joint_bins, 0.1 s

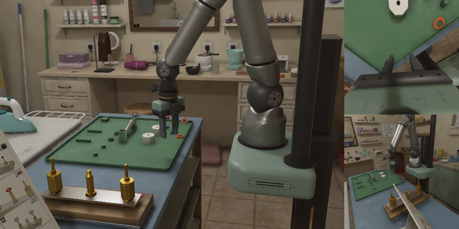R joints -32 10 -27 139 9 32 32, 356 38 77, 0 1 -100, -56 -83 -1, 43. Torso joints 526. Base. Camera 48 1176 538, 24 -92 -32, -97 -24 -3

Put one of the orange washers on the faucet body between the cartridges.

139 129 129 129 129 126 102 99 128 128 128 128
